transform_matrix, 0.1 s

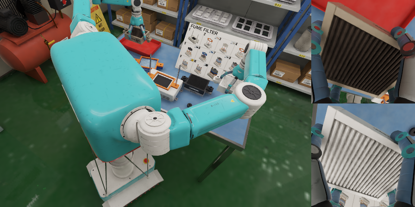R 599 -176 201, 0 1 -100, -15 99 1, 126, tips 0 -74 122, 61 0 124, 0 75 121, -62 0 124. L 422 506 166, 0 -1 -100, 98 21 0, 110, tips 0 62 125, 73 0 121, 0 -62 124, -74 0 121. Base. Camera -109 -460 836, 38 48 -79, 84 -54 6
right matrix: -0.988 -0.151 0.002 0.599 -0.151 0.988 0.006 -0.176 -0.003 0.005 -1.000 0.201; gripper: 0.126; thumb: 0.000 -0.074 0.122; index: 0.061 0.000 0.124; middle: 0.000 0.075 0.121; ring: -0.062 0.000 0.124
left matrix: -0.209 0.978 0.005 0.422 0.978 0.209 -0.012 0.506 -0.013 0.002 -1.000 0.166; gripper: 0.110; thumb: 0.000 0.062 0.125; index: 0.073 0.000 0.121; middle: 0.000 -0.062 0.124; ring: -0.074 0.000 0.121
base: 0.000 0.000 0.000

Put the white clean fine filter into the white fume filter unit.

right matrix: -0.988 -0.151 0.001 0.599 -0.151 0.988 0.006 -0.176 -0.002 0.005 -1.000 0.201; gripper: 0.120; thumb: 0.000 -0.056 0.127; index: 0.030 0.003 0.124; middle: 0.001 0.051 0.127; ring: -0.030 0.003 0.124
left matrix: -0.209 0.978 0.010 0.453 0.978 0.209 -0.009 0.538 -0.011 0.008 -1.000 0.138; gripper: 0.095; thumb: -0.001 0.048 0.126; index: 0.055 0.003 0.126; middle: -0.003 -0.028 0.124; ring: -0.054 0.003 0.127
